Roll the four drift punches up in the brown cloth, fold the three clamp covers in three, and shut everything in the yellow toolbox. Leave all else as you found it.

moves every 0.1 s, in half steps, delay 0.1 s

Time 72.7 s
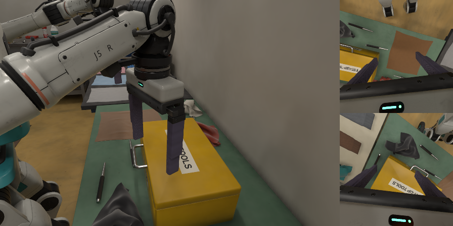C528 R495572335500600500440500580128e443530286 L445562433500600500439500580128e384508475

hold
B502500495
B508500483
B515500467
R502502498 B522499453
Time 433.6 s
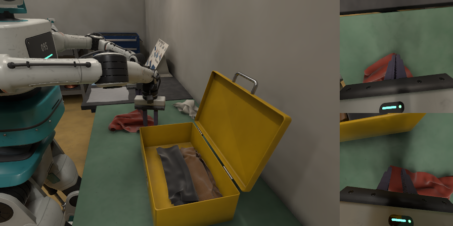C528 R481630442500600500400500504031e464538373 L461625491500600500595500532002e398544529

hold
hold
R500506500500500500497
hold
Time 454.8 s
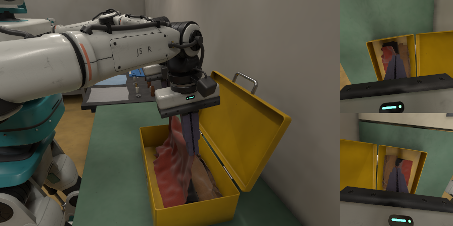C528 R518581347516599504404517476003e454518292 L504581403516599504596483524002e445516458

hold
hold
hold
L500500502
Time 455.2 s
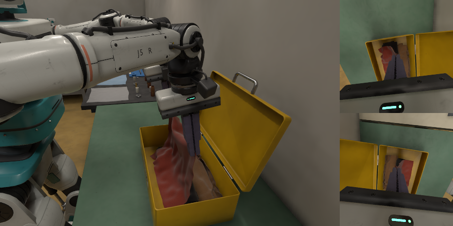C528 R519581347517598504405518476003e454519292 L505581403517599504596483524002e445516458

hold
hold
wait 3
R498500500
R494496499 L496494497
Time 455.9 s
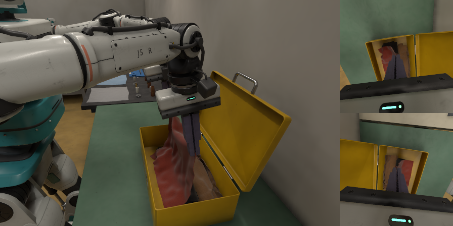C528 R519581347517598504405518476003e454519292 L504581404517599504596483524002e445516458

R490488496500500502500 L490488496
R484480496 L483480495
R479476495 L479476495500500502500
R475472494500500502500e484482487 L475472494
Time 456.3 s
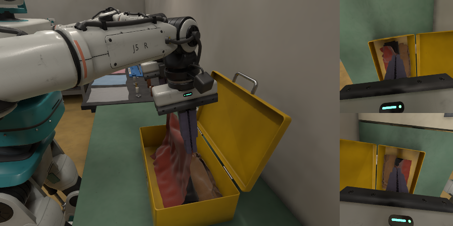C528 R516578346516599504404517476003e453518291 L502578403517599504596483524002e444514459

R473470494e485484490 L471470493
R471468493 L471468493500500502500
R469468491499500504500 L471468493499500504500e491474503
R469466491 L469466493
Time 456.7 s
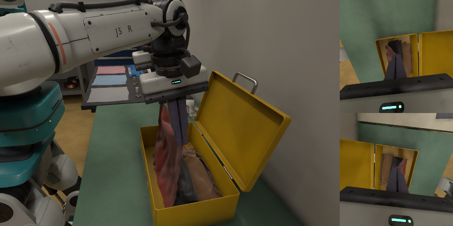C528 R510571345516599504404516476003e449515288 L495571401515599503596484524002e443510461

R471468491 L469468493499500504500
R469472491500500502500 L467474493
R467478491 L467478493
R467486493 L467484493
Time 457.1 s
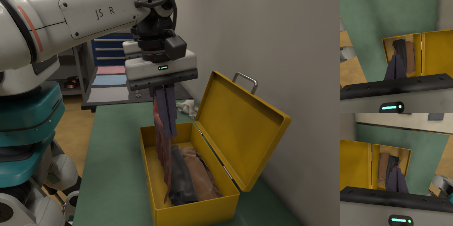C528 R503565343514599504404515476003e446514285 L488565400514599503596486524002e441505462

R469492491 L469492493
R475496494 L475496492
R481498495 L481498495
hold
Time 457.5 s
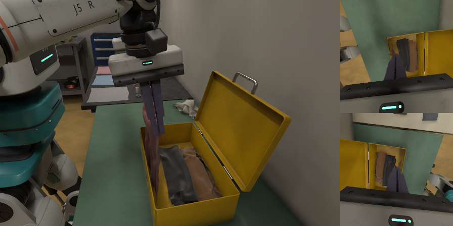C528 R496563341514599504404515476003e442515281 L482563398514599503596486524002e440503463

R498500500500500502500 L496500499
L500500500
hold
hold
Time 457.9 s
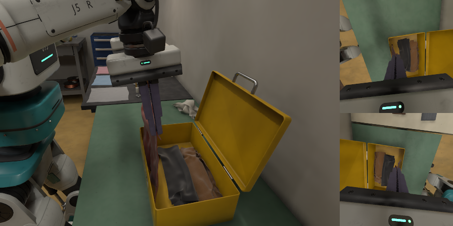C528 R496563341513599504404514476003e442515281 L481563398513599503596486524002e440503464

hold
hold
hold
hold
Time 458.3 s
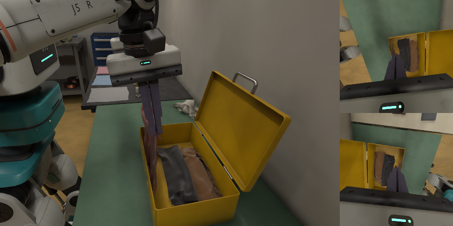C528 R496563341513599504404514476003e442515281 L481563398513599503596486524002e440503464

hold
hold
hold
hold
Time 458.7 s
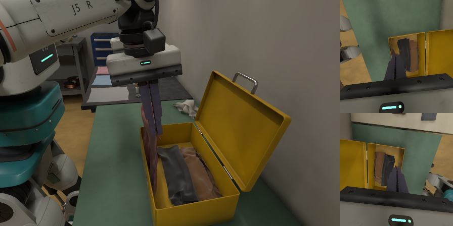C528 R496563341513599504404514476003e442515281 L481563398513599503596486524002e440503464

hold
hold
hold
R500504500 L500504500
